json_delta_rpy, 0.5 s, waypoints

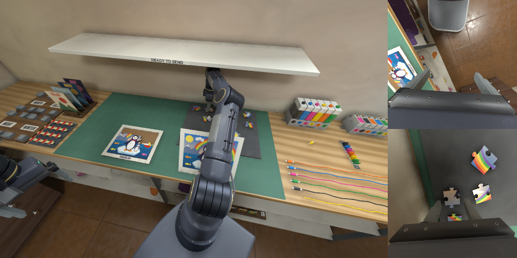R 386 -725 58, 0 0 -100, -41 91 0, 56. L 437 88 240, 0 0 -100, 0 100 0, 110. Base. Head -53 49. Camera 19 -64 674, 39 -53 -75, -80 -60 0

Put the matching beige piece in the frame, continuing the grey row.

{"right": {"position": {"x": 0.0, "y": -1.6, "z": -34.8}, "rotation": {"roll": 0.2, "pitch": -0.1, "yaw": 0.2}}, "left": {"position": {"x": -0.1, "y": -0.3, "z": 0.0}, "rotation": {"roll": 0.0, "pitch": -0.1, "yaw": 0.0}}, "base": {"forward": 0.0, "left": 0.1, "turn_left": 0.0}}
